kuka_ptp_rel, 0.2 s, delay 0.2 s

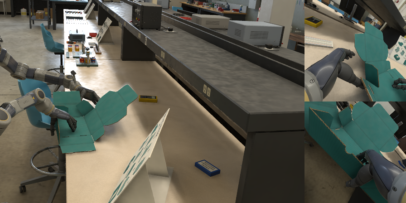R joints 71 60 -113 121 22 -58 51, 417 -154 890, 8 2 -100, 96 27 8, 87, tips 15 -3 125, 20 101 126, 3 97 122, -12 90 122, -28 91 109. L joints 49 54 -85 65 129 -39 -10, 591 96 935, -10 -91 -41, -99 12 -1, 96, tips 15 12 123, 21 -105 124, 4 -106 125, -12 -107 122, -27 -101 104. Torso joints 607. Base. Camera 279 -1758 1623, 33 88 -33, 94 -33 7

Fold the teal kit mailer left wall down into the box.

R: PTP_REL {A1 0.13, A2 -0.02, A3 -0.12, A4 0.08, A5 -0.10, A6 0.04, A7 0.02}
R: GRIP(71.8)
L: PTP_REL {A1 -1.16, A2 -2.29, A3 3.50, A4 -0.04, A5 1.06, A6 -3.15, A7 -8.17}
